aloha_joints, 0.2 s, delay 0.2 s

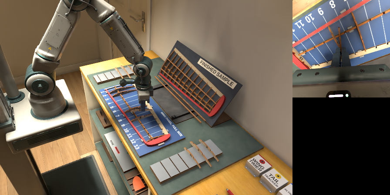R joints 10 27 -19 120 15 35 -18, 446 -185 83, 0 0 -100, 36 93 0, 3. Torso joints 540. Base. Camera 65 -926 801, 37 69 -62, 89 -46 2
[0.179, 0.474, -0.323, 2.093, 0.263, 0.610, -0.322, 0.02, 0.540, 0.000, 0.000, 0.000]

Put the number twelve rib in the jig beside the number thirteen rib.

[0.456, 0.566, -0.238, 1.914, 0.205, 0.681, -0.763, 0.00, 0.540, 0.000, 0.000, 0.000]
